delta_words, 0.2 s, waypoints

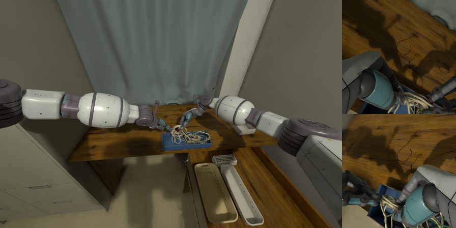R 71 534 585, -52 52 -68, -37 58 73, 0, tips 22 46 154, 27 64 155, 9 56 79. L -13 530 569, 79 61 9, 51 -58 -63, 0, tips 20 -51 154, 25 -64 155, 9 -56 79. Base. Head 0 36. Camera 751, 0 58 81, 100 0 0

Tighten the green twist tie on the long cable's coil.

R right 0t501516494i502485494m500500500 L up 1 tipnear 13 ccw 10 tipright 1 open 1t506468486i506530485m500500500 B500500500
